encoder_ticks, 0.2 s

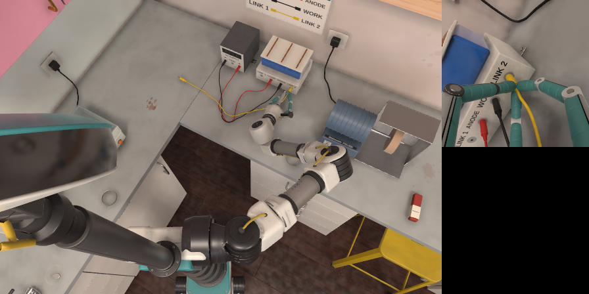R joints 75 53 -122 96 -6 -70 -51, 707 -418 943, 80 -46 -38, -33 19 -92, 2, tips 0 -6 198, 5 5 200, -7 5 199. Torso joints 451. Base. Camera -95 -224 2282, 38 8 -92, 0 -100 -8
2897,2653,655,3142,1979,1249,1468,2,0,-6,198,5,5,200,-7,5,199,451,0,0,2048

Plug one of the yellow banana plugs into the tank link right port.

2905,2647,646,3122,1985,1262,1475,25,0,12,191,-21,-12,187,18,-11,187,451,0,0,2048
